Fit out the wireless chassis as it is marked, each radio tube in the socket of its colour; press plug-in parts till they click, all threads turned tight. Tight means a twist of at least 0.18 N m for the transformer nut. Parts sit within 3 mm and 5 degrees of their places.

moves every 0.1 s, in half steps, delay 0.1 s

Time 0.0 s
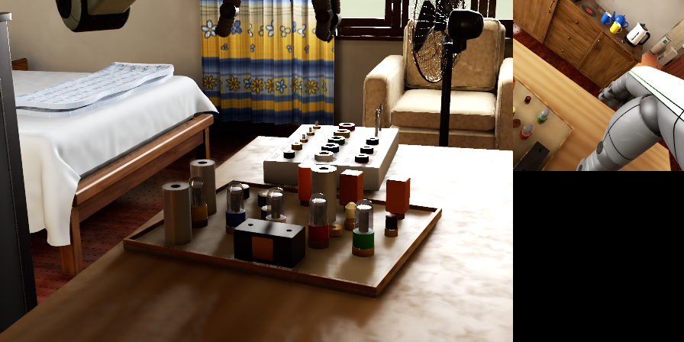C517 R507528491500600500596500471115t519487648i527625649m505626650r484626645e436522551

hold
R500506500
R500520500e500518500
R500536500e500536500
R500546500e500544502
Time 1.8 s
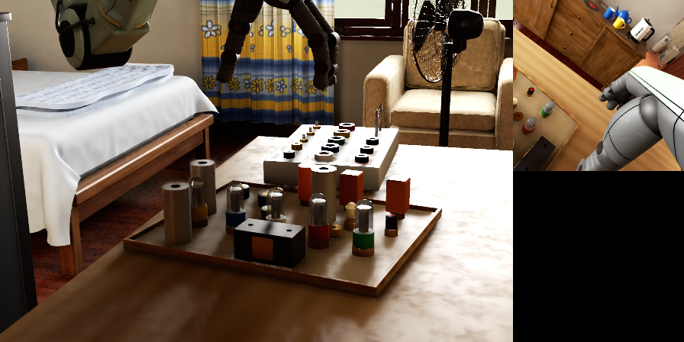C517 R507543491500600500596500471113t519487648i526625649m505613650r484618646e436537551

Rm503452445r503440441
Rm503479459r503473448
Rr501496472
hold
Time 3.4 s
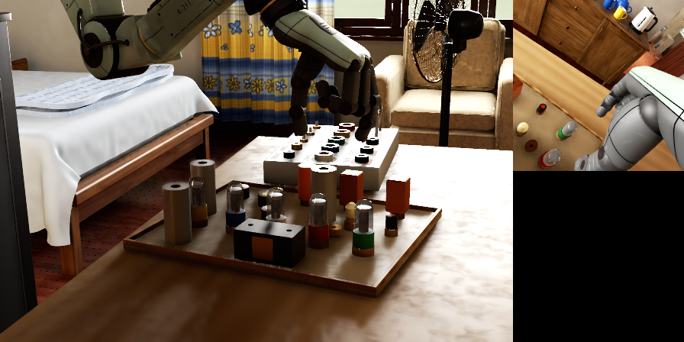C517 R529566506500600500592500461047t520506649i520591650m508553590r487548579e441543565

R561566541500510500500t500511500i501490500
R559564539498510500500t500511500i500495500
R554558534498510498500t500511500i500497500
R547552532500508498500t500511500
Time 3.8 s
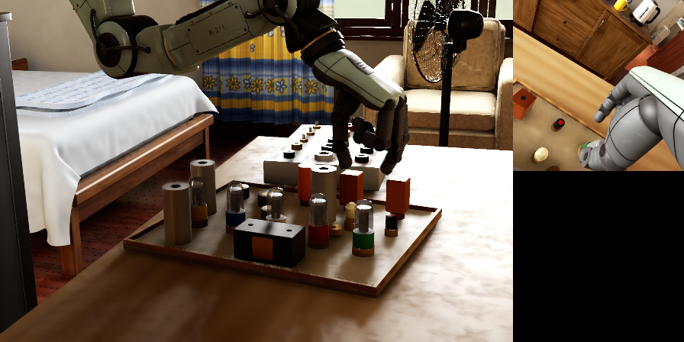C517 R543581515499600500589501454028t520520649i520581650m508553590r487548579e446544572

R538546525500506498500t500511500
R530540519t500504499i501493499m500500499
R518532511t501519495i503478493m500500496r500501497
R507526505t500501500i500501500m499500500r500500501
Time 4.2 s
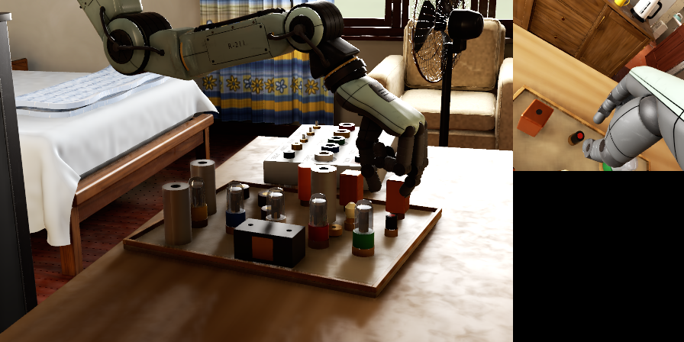C517 R551591519499600500587501451014t520531648i521575649m508553589r487548579e449543575

R502514502t500502500i500502500m499500500r500500501
Rt499494502i498513503m500500502
hold
hold
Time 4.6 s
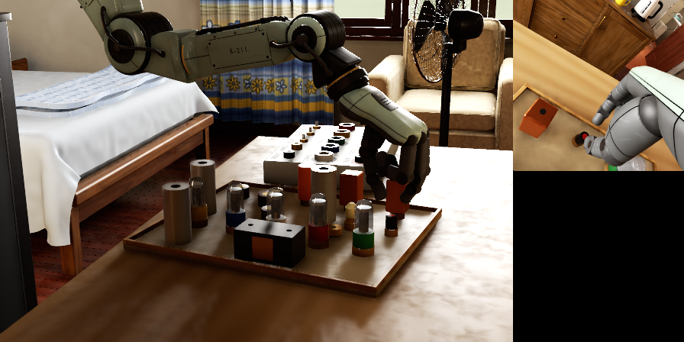C517 R551593520500600500587500451011t520535648i521576649m508553589r487548580e450543575

R498512500
R498526500
R498534500500500498500
R500534500t500502500
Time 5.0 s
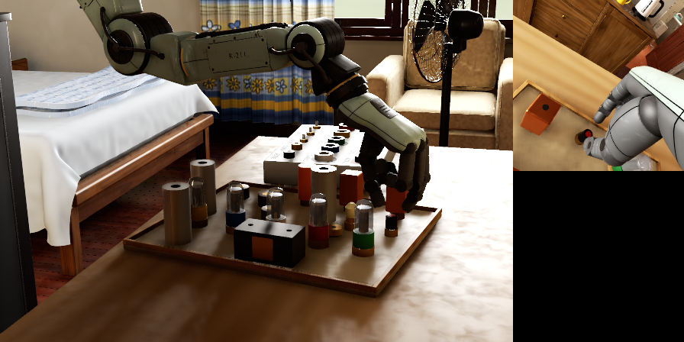C517 R551597520500600500587500451014t519533648i521579650m508553590r487548580e449543575

R500530500t500505500i500497500
R500522500
R498514500t500504500i500496500
Rt500503500i500496500
